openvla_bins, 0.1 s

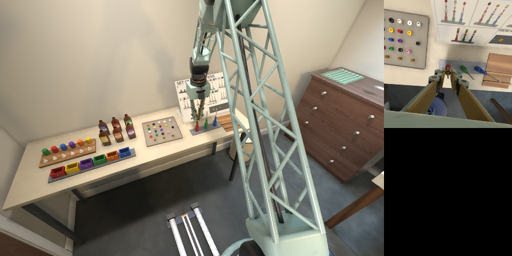R 35 -69 1093, 0 75 66, 94 -23 25, 19. Camera 803, 0 -74 -67

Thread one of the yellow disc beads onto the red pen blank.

128 131 131 128 128 128 42
